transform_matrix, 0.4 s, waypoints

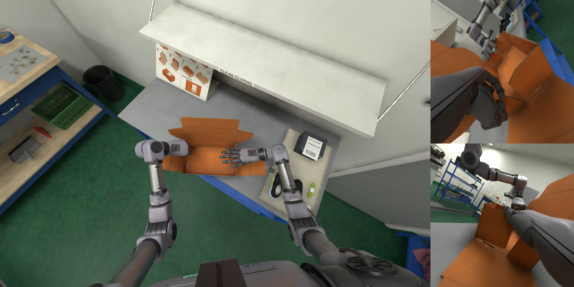R 382 -143 24, -1 52 -86, 15 85 51, 27, tips 53 105 74, 30 140 101, 5 153 102, -20 145 98, -44 120 88. L 479 112 57, 33 -16 -93, 17 98 -11, 0, tips 14 -37 107, 21 -50 109, 5 -45 63, -12 -43 56, -28 -40 51. Base. Head -8 69. Camera 216 -8 788, 36 -5 -93, -14 -99 0
right matrix: -0.988 0.154 -0.014 0.382 0.125 0.847 0.517 -0.143 0.091 0.509 -0.856 0.024; gripper: 0.027; thumb: 0.053 0.105 0.074; index: 0.030 0.140 0.101; middle: 0.005 0.153 0.102; ring: -0.020 0.145 0.098; little: -0.044 0.120 0.088
left matrix: -0.929 0.168 0.329 0.479 0.119 0.979 -0.164 0.112 -0.350 -0.113 -0.930 0.057; gripper: 0.000; thumb: 0.014 -0.037 0.107; index: 0.021 -0.050 0.109; middle: 0.005 -0.045 0.063; ring: -0.012 -0.043 0.056; little: -0.028 -0.040 0.051
base: 0.000 0.000 0.000
head: -0.139 1.200

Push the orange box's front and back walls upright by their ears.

right matrix: -0.989 0.149 -0.017 0.386 0.120 0.852 0.509 -0.142 0.090 0.502 -0.860 0.008; gripper: 0.028; thumb: 0.053 0.105 0.075; index: 0.030 0.143 0.097; ring: -0.020 0.144 0.098; little: -0.044 0.122 0.085
left matrix: -0.931 0.171 0.324 0.477 0.123 0.979 -0.163 0.110 -0.345 -0.112 -0.932 0.051; thumb: 0.020 -0.055 0.098; index: 0.020 -0.032 0.093; middle: 0.005 -0.045 0.062
